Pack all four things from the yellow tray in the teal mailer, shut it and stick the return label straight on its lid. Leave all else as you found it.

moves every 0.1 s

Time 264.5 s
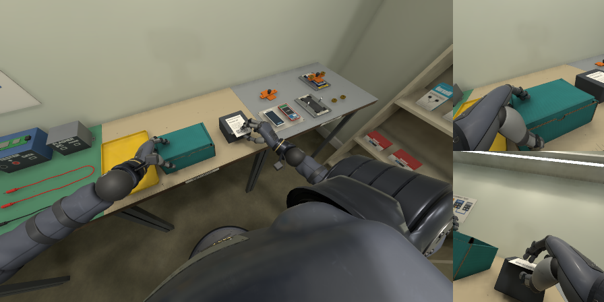C556 R520622355423547544477416549026t515527624i524567625m506568625r490540566l478539560e605609258 L446618324539584539540523411086t515503625i524404626m507398625r490460566l478460559e378588229

L501515497502498506500m496511500l501501501
L501513497503499504500m497510500
L500509498501499502500m498509500
Lm498510501
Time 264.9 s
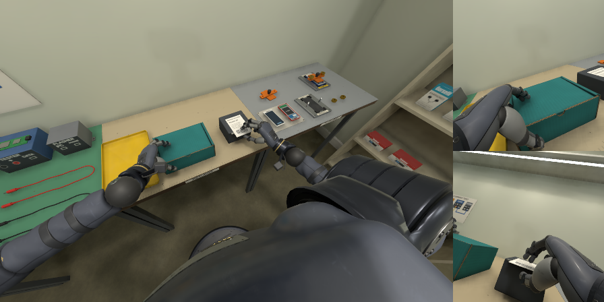C556 R520622355423547544477416549026t515527624i524567625m506568625r490540566l478539560e605609258 L446621324532584544539530413085t515503625i524404626m505401625r490460566l479461560e379592228

Lm499511501
Lm499511501
Rt500504500i500496500m500496500 L497502498498501500500t500497500i500504500m500509501
L493490496498503502500m500507501
Rt500504500i500496500m500496500 L488480497499507504500
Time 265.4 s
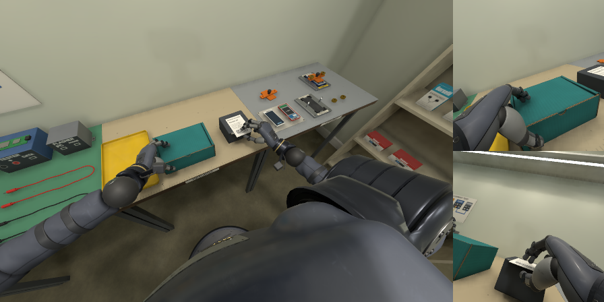C556 R520622355423547544477416549020t515529624i524564625m506565625r490540566l478539560e605609258 L445620323532585542537530412078t515500625i524407626m506407626r490460566l479461560e378590227

Rt500503500i500496500m500496500 L486476502501512506500t500498500i500503500m501505500e484468497
Rt500503500i500496500m500496500 L487481507502515508500t500498500i500503500
Rt500503500i500496500m500496500 L489488511502516510500i500503500m500505500
Rt500503500i500496500m500496500 L491493514502516510500t500498500i500503500m500505500
